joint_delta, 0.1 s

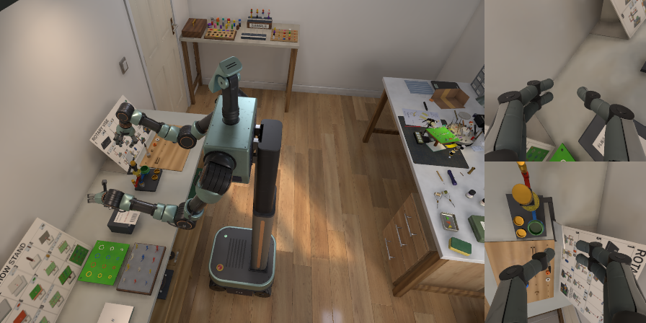R joints 44 -13 79 -12 -107 -2, 655 -143 271, 28 0 -96, 96 9 28, 32, tips 0 -25 146, 12 24 146, -12 24 146. L joints 22 0 87 24 -61 24, 695 156 200, 71 -36 -60, -68 -55 -48, 36, tips 0 27 145, 12 -26 147, -12 -26 147. Torso joints 855. Base. Camera -106 868 1384, 9 -66 -75, -99 -13 0

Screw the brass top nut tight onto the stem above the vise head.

R533516407524498516491t500506499i500496500m500496500 L503500494500502499501i500500500m500499500 B500500500
